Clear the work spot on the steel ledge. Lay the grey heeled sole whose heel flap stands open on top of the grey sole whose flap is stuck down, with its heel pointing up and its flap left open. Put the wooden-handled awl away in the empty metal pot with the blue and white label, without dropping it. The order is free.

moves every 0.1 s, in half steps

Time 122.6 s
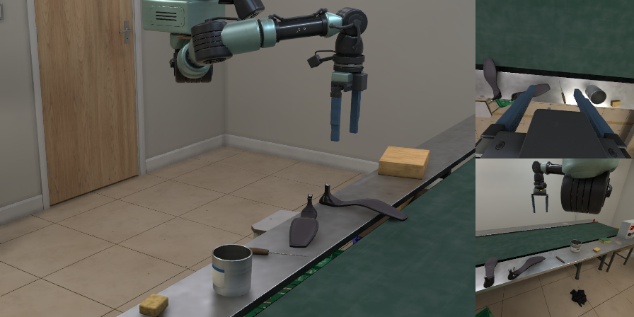C517 R563598616500600500442500419080e489545608

R500500500500500500460
R496506500
R488516503499498498500
R471534506499494498500
R457554510499492498500
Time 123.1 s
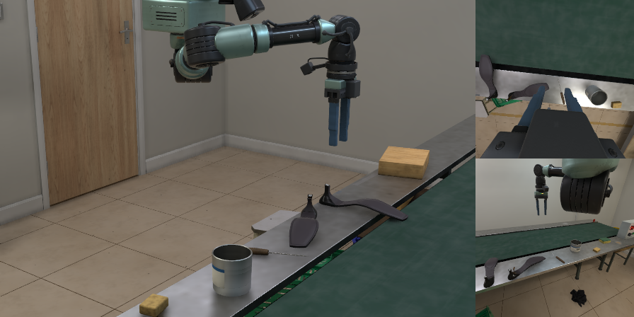C517 R558603617501600499445500417040e485547607

R445570513498490497500
R439578515500488496500e429534488
R434582515500486496500e427532493
R434582515498486497500
R434582515498488497500
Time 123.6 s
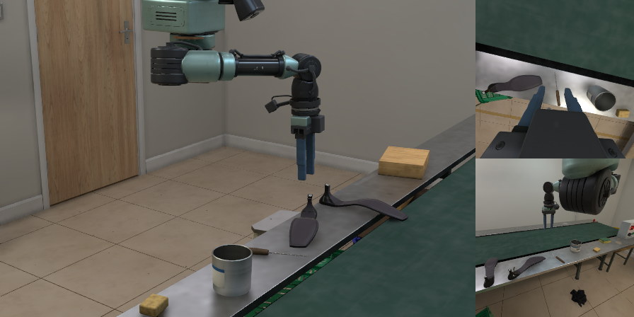C517 R541626621505600498455500411040e467557604

R434582515500488496500
R434582515499488494500
R435582517497488495500e432536516
R435582517498486497500
R434582515498486497500
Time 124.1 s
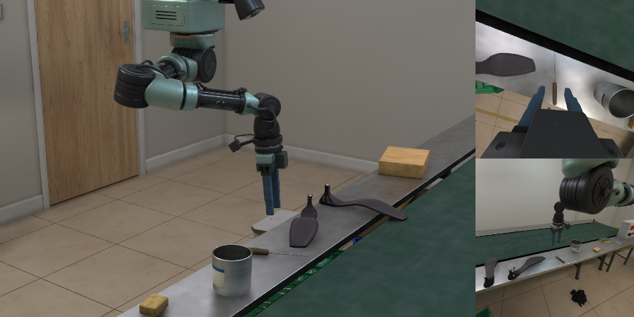C517 R523649626510599497466500406040e447568608

R437578516498488497500
R443570514498490497500
R455556511499492498500e460514523
R469536507499494498500
R483518503
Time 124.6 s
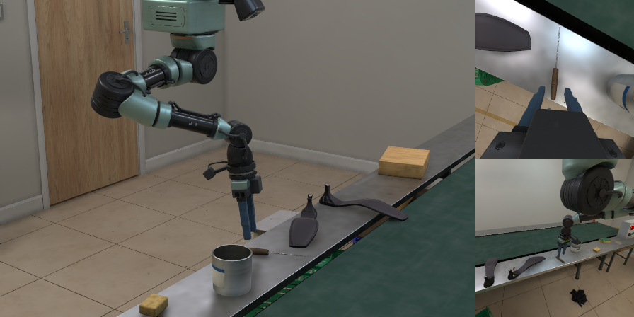C517 R511663629514599496474500403040e433575615

hold
hold
R500502500
R502508499
R503516498
R503528498
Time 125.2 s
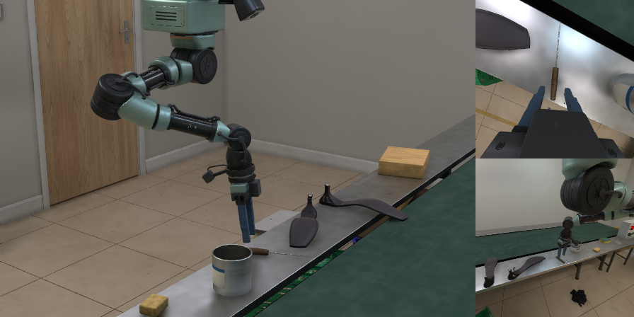C517 R510666629513599496474500403040e433576615

R505536497
R505534497
R503528498
R502522499
R503516501
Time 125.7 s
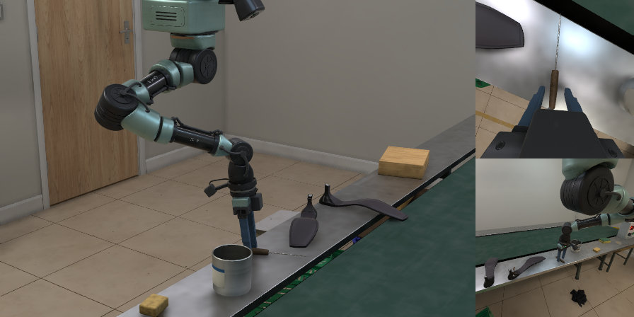C517 R511674628513599496474500403040e435582615

hold
R500502500
R500500500500500500460
hold
hold
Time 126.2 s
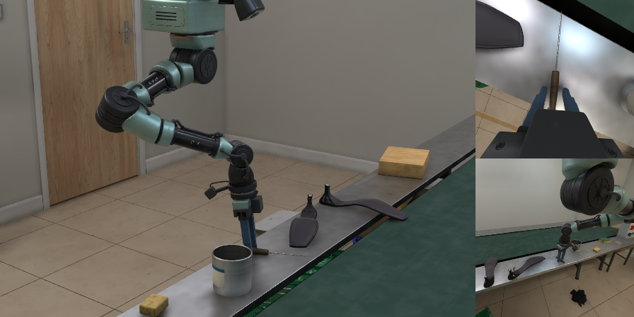C517 R512676628513599496474500403025e435583615

hold
hold
hold
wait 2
R499488498
R497472495499498503500
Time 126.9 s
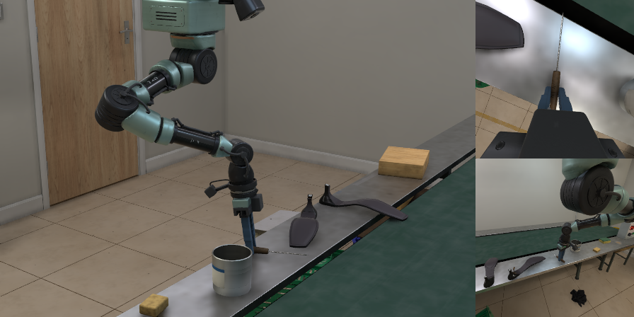C517 R511674628513599496474500403015e435582615

R489452483499492510500
R481436469498486520500
R475428459498482527500
R470428453497480530500
R466428450497480530500
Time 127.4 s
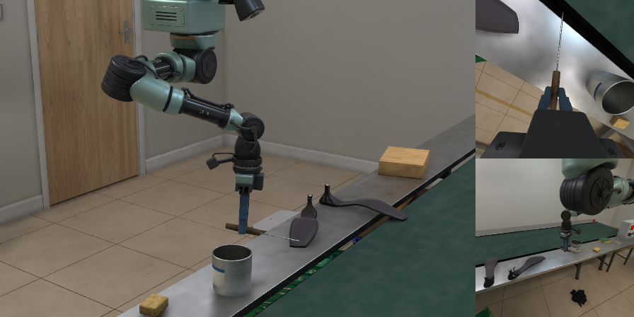C517 R505655618492600495490494401015e441565611

R466428450497480530500
R467432447499478532500e533434496
R465438444497478533500e534442498
R465442440496480531500e529452501
R462446436497480530500e525458503
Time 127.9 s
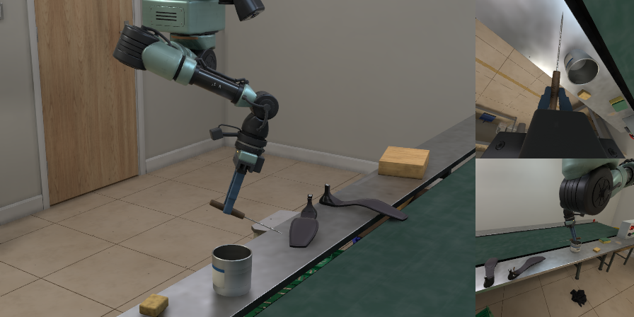C517 R495637602466593488512492401015e448548610

R460452433497478530500
R459458431496478531500e518488498
R459462427496478531500e513504494
R458468425496478531500
R460474428496480528500
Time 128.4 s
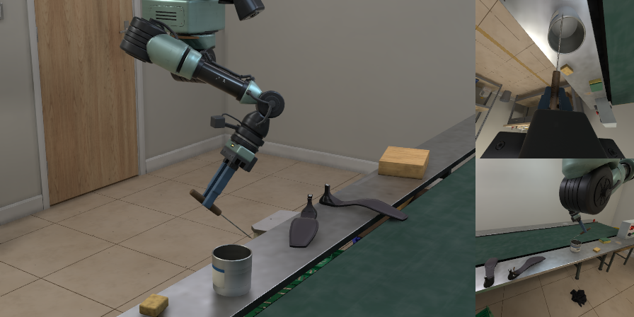C517 R484627582444579476534496406015e452544610

R466478434497482525500
R474486450497488518500
R484492470497492511500
R492496486499496506500
R498498497499498503500
